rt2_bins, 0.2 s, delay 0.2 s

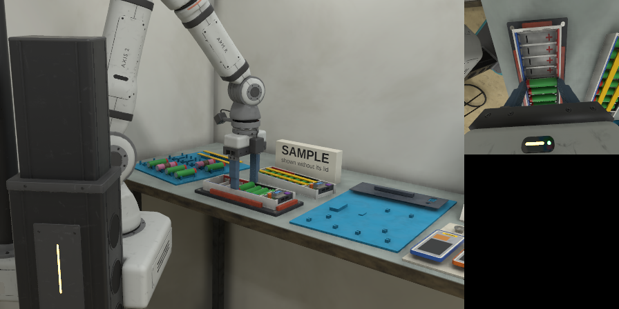R 255 -287 864, 0 0 -100, 82 -58 0, 65. Camera -1035 -352 1257, 97 7 -25, 8 -100 1

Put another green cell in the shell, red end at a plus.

0 128 128 131 128 128 128 72
